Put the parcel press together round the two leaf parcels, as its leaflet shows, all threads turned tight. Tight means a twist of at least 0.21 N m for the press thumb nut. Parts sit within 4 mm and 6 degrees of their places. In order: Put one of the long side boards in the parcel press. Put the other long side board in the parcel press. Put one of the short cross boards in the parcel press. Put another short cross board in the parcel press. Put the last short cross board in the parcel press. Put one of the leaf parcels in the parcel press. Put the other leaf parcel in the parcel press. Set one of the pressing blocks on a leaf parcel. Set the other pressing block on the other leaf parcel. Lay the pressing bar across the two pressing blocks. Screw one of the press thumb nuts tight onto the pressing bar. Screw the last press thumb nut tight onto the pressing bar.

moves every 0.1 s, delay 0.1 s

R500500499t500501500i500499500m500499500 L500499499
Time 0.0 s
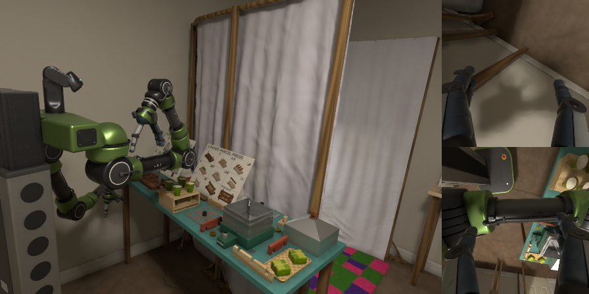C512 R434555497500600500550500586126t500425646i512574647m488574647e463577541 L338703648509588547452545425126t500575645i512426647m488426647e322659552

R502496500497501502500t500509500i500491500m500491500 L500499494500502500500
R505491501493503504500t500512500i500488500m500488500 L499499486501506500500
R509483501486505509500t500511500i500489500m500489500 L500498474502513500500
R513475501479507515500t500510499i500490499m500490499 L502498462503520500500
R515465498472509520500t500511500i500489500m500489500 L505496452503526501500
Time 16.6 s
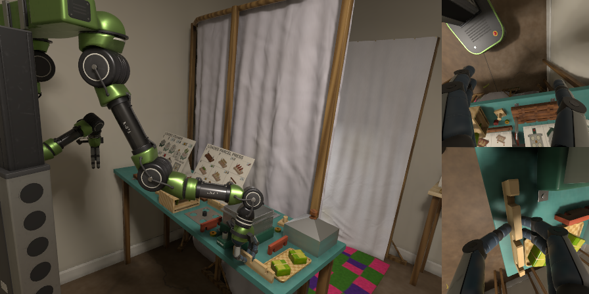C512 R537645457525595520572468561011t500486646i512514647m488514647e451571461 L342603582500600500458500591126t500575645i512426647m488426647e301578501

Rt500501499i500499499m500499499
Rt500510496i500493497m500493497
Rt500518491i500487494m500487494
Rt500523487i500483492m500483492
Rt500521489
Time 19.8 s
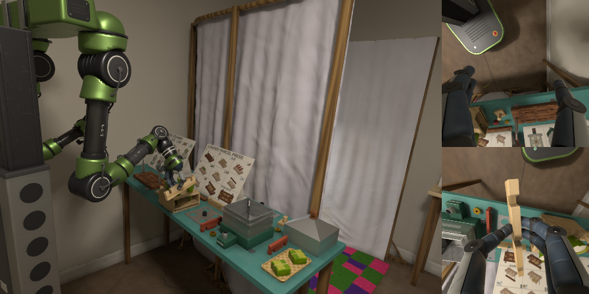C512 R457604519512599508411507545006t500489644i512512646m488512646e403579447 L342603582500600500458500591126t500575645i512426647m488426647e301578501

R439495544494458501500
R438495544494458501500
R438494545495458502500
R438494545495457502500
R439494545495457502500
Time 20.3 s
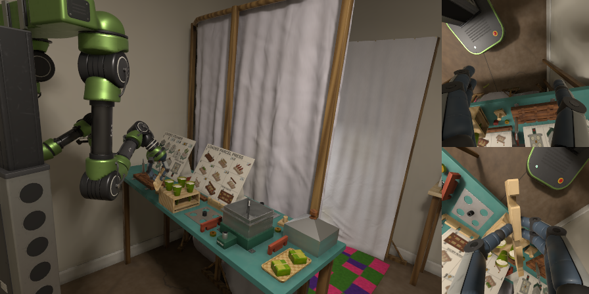C512 R433602537508600505401508487006t500489644i512512646m488512646e410580452 L342603582500600500458500591126t500575645i512426647m488426647e301578501

R439495545496457502500
R438496545496457503500
R439499544497458503500
R440504543497459503500
R447511539498463503500
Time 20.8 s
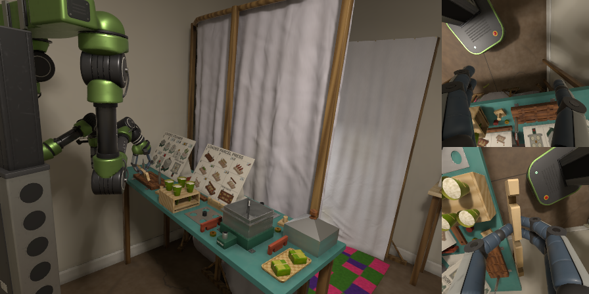C512 R409601556504600501425504434006t500489644i512512646m488512646e410580466 L342603582500600500458500591126t500575645i512426647m488426647e301578501

R455519533498469503500
R468524523499478503500t500519491i500482492m500482492
R480526514500486503500
R489520507
hold
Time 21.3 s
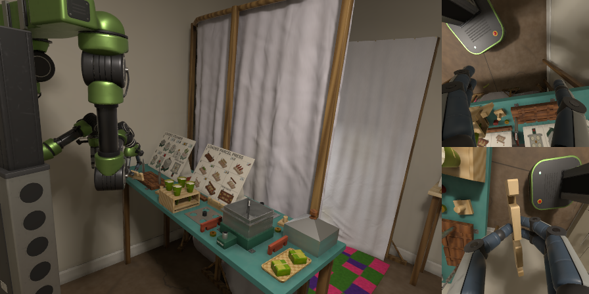C512 R397610565501600499449500414006t500488645i512512646m488512646e408580471 L342603582500600500458500591126t500575645i512426647m488426647e301578501

hold
R500501499500500500500
R500500499500500500500
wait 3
R501500499
hold
hold
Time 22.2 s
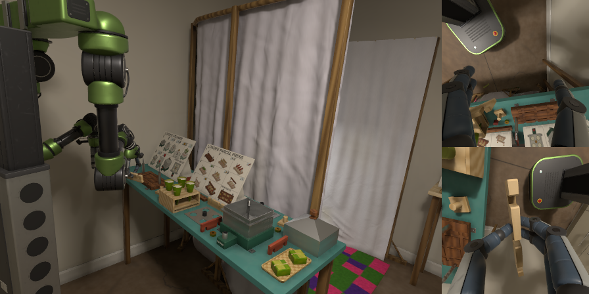C512 R396611566500600500449500414006t500488645i512512646m488512646e408580471 L342603582500600500458500591126t500575645i512426647m488426647e301578501

hold
hold
B503504498
B508512493
B514520488
B519528484
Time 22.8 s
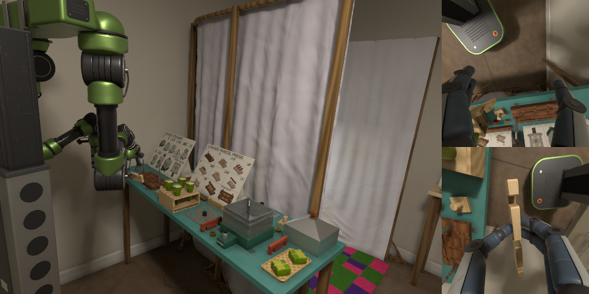C512 R397611567500600500448500414006t500488645i512512646m488512646e406580474 L342602585500600501459499591126t500575645i512426647m488426647e299578507

B524535480
B529541476
B533545473
B536549471
B537552469
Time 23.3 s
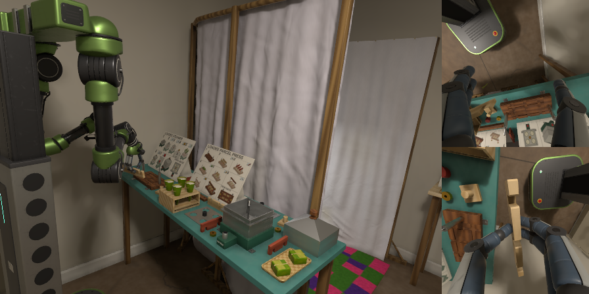C512 R394611588500600500441500419006t500488645i512512646m488512646e395580496 L341603610500600500468500595126t500575645i512426647m488426647e292578538

B539554468
B539554468
B538554468
B536552469
B534548472
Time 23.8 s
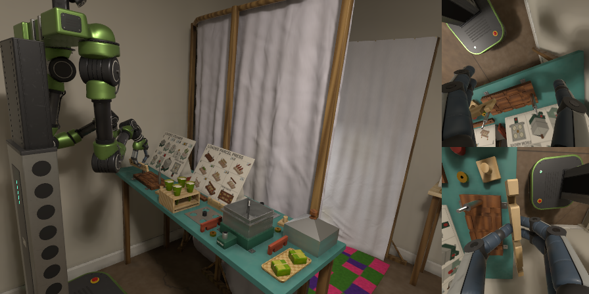C512 R394611617500600500431500427006t500488645i512512646m488512646e383580524 L344603645500600500479500598126t500575645i512426647m488426647e286578579

B531543475
B527538477
B522531481
B517524486
B512517490
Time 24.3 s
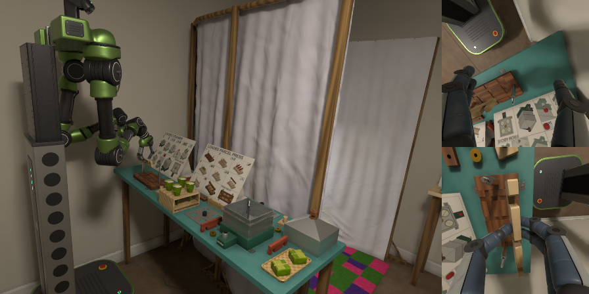C512 R396612637500600499425500433006t500488645i512512646m488512646e378580543 L349603669500600500488500599126t500575645i512426647m488426647e285578605

B506508495
hold
hold
hold
hold
